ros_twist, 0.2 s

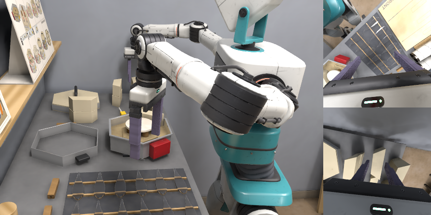R 452 -596 975, 0 0 -100, -98 -21 0, 58. L 360 220 1077, 0 0 -100, 35 94 0, 128. Base. Camera 342 937 1493, -2 -92 -40, -100 -1 7

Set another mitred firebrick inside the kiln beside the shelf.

right_twist: {linear: {x: 0.000, y: 0.000, z: 0.000}, angular: {x: 0.00, y: 0.00, z: 0.00}}
right_gripper: {position: 0.018}
left_twist: {linear: {x: 0.000, y: 0.000, z: 0.000}, angular: {x: 0.00, y: 0.00, z: 0.00}}
left_gripper: {position: 0.128}
cmd_vel: {linear: {x: 0.000, y: 0.000}, angular: {z: 0.00}}
